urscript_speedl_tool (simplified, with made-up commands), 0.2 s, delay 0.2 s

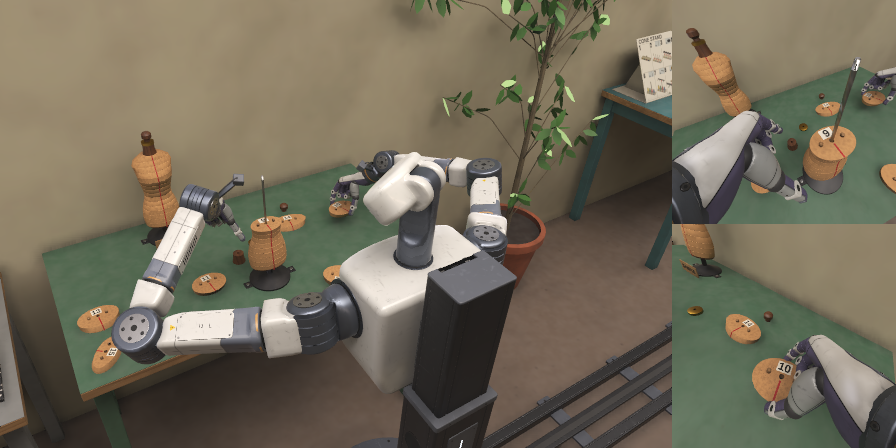R 31 1053 1540, -28 91 -31, -73 1 69, 46, tips 15 5 125, 15 88 126, 6 44 66, -10 40 59, -21 39 53. L -259 887 1203, 40 89 20, 45 0 -89, 65, tips 15 8 124, 15 -99 126, 6 -44 74, -10 -40 66, -22 -39 59. Base. Camera 1889, 1 59 81, 100 -1 0

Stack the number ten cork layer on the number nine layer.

right: speedl(in_tool([0.210, -0.024, -0.099, -0.05, 0.02, 0.10]), a=5)
right: rq_move(171)
right: set_thumb([0.000, 0.000, 0.000])
right: set_index([0.000, 0.000, 0.000])
right: set_middle([0.000, 0.000, 0.000])
right: set_ring([-0.002, 0.004, -0.005])
right: set_little([-0.001, 0.005, -0.005])
left: speedl(in_tool([0.000, 0.000, 0.000, 0.00, 0.00, 0.00]), a=5)
left: rq_move(83)
left: set_thumb([0.000, 0.000, 0.000])
left: set_index([0.000, 0.000, 0.000])
left: set_middle([0.000, 0.000, 0.000])
left: set_ring([0.000, 0.000, 0.000])
left: set_little([0.000, 0.000, 0.000])
set_base([0.000, 0.000, 0.00])
